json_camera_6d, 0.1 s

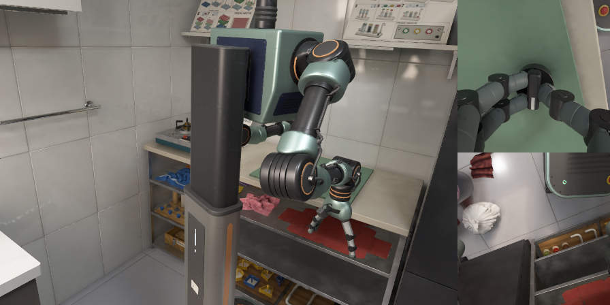R 318 269 994, -4 94 35, -58 -31 76, 126, tips 0 -75 146, 12 74 147, -12 74 147. L 277 96 1562, -4 94 34, -83 16 -54, 6, tips 0 12 145, 12 -12 146, -12 -11 146. Base. Camera 1446, 5 -94 -34
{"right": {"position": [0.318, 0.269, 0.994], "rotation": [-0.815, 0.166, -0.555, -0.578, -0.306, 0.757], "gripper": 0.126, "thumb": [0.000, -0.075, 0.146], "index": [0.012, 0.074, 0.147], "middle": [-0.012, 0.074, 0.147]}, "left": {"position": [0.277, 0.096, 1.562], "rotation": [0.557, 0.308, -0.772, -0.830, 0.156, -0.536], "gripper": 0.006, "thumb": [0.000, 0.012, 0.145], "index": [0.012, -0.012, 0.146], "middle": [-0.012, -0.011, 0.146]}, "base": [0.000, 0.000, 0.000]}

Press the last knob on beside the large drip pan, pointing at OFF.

{"right": {"position": [0.318, 0.270, 0.993], "rotation": [-0.815, 0.167, -0.555, -0.578, -0.305, 0.757], "gripper": 0.126, "thumb": [0.000, -0.075, 0.146], "index": [0.012, 0.074, 0.147], "middle": [-0.012, 0.074, 0.147]}, "left": {"position": [0.284, 0.065, 1.561], "rotation": [0.443, 0.326, -0.835, -0.895, 0.122, -0.428], "gripper": 0.000, "thumb": [0.000, -0.008, 0.135], "index": [0.012, 0.004, 0.140], "middle": [-0.012, 0.005, 0.139]}, "base": [0.000, 0.000, 0.000]}
